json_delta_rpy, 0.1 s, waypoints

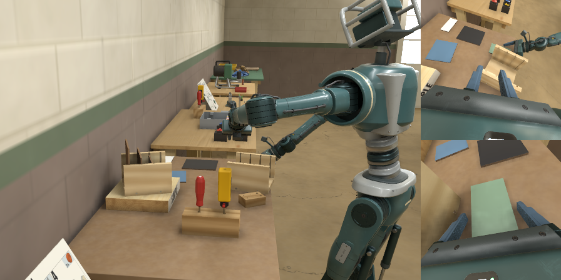R 620 -82 15, 64 46 -62, 58 -82 0, 110. L 499 205 247, 54 -61 -58, -75 -66 0, 36. Base. Camera -550 1544 680, 64 -72 -25, -75 -67 1

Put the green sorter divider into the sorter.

{"right": {"position": {"x": 0.7, "y": 0.2, "z": 0.9}, "rotation": {"roll": 0.0, "pitch": 0.5, "yaw": -0.1}, "grip": 0.95}, "left": {"position": {"x": -0.1, "y": 1.1, "z": -0.5}, "rotation": {"roll": 0.0, "pitch": 0.2, "yaw": 0.1}}}
